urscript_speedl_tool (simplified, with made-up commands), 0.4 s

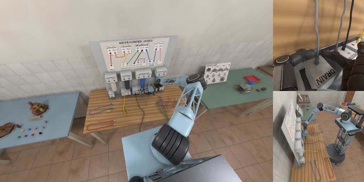R 131 1029 809, -57 82 2, -81 -56 -18, 18, tips 0 -22 158, 30 116 164, 0 20 160, -30 119 162. Base. Head -16 50. Camera 1886, 0 77 64, 100 0 0

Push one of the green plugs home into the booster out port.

speedl(in_tool([0.066, 0.047, -0.188, -0.05, 0.06, 0.18]), a=5)
rq_move(213)
set_thumb([0.000, 0.003, -0.001])
set_index([0.000, 0.009, -0.006])
set_middle([0.000, -0.004, -0.001])
set_ring([0.000, 0.002, -0.001])
set_base([-0.001, 0.000, -0.002])
set_head([0.00, 0.00])
